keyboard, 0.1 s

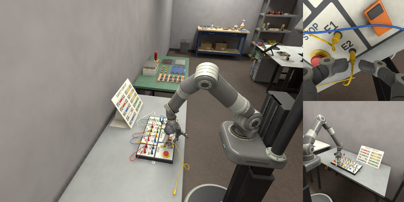R 169 914 949, 9 99 -11, 78 0 63, 17, tips 0 -21 158, 30 125 157, 0 19 160, -30 125 157. Base. Camera 1844, 1 51 86, 100 -2 0

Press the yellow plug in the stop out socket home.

> x5 thumb 0 2 0 middle 0 -2 0
